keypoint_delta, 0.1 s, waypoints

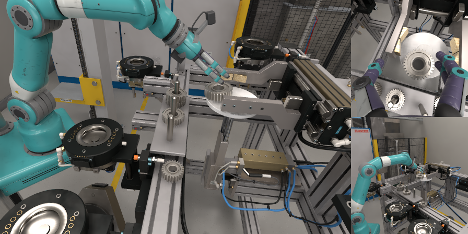R 116 228 515, 77 62 15, 21 -2 -98, 88, tips 0 -51 122, 10 50 123, -10 51 123. Camera 471, 4 60 80, 100 -6 0

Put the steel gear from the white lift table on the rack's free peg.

R496500484500503493504493503t500500500i500500500m500500500
